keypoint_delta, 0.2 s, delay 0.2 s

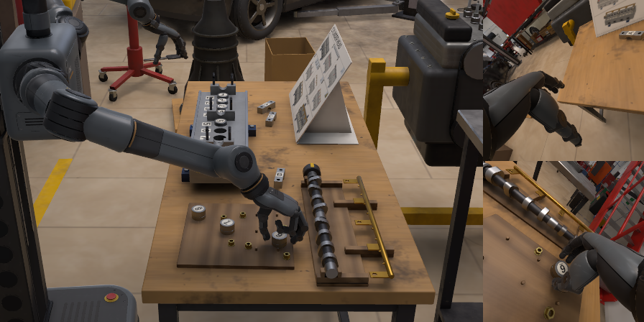R 90 828 1275, -1 100 0, 100 1 -1, 44, tips 17 16 123, 26 77 125, 6 77 125, -13 40 67. L -252 721 2252, -1 100 0, -77 0 -64, 96, tips 17 13 122, 29 -106 123, 6 -107 125, -18 -107 121. Base. Camera 865, 0 45 89, 100 0 0

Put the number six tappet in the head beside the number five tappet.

R500501500507501500494501500t500505500i499495500m500495500r500500499 L500500500 B500500500
